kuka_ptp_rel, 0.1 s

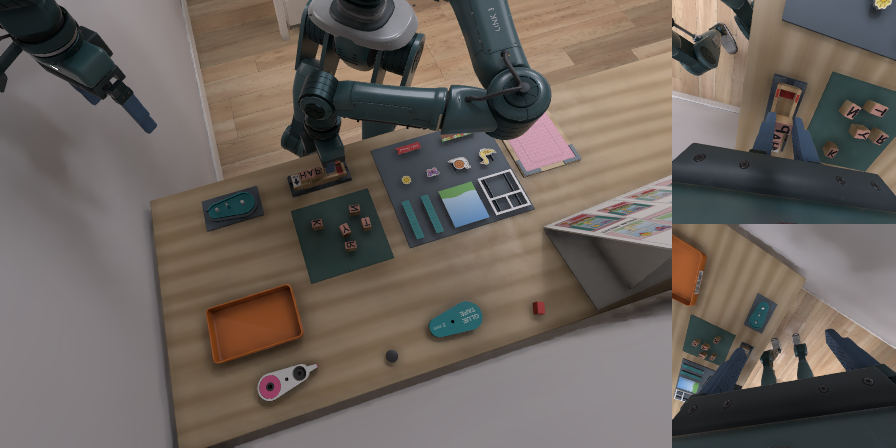R joints 93 12 -62 58 77 -115 44, 567 -103 1105, 0 0 -100, 0 -100 0, 110. L joints 74 45 -89 119 -105 86 -146, 376 152 869, 0 0 -100, 65 76 0, 23. Torso joints 390. Base. Camera 707 397 1532, -30 -22 -93, -50 87 -4

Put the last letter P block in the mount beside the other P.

R: PTP_REL {A1 -0.01, A2 0.02, A3 0.01, A4 0.06, A5 0.01, A6 -0.01, A7 0.03}
L: PTP_REL {A1 -0.51, A2 -0.02, A3 -0.35, A4 -0.29, A5 -0.63, A6 -0.52, A7 -0.59}
L: GRIP(14.1)
